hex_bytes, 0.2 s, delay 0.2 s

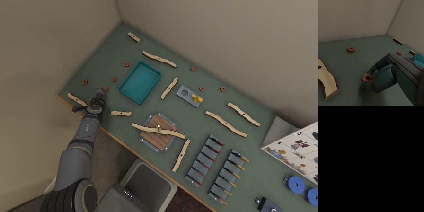R -315 717 216, -41 91 10, 22 0 98, 12, tips 13 20 104, 13 54 106, 5 36 60. Base. Camera 729, 0 97 23, 100 0 0

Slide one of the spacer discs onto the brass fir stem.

81B7EA6BB800800800FFF8008008008008008008018017EA800800800
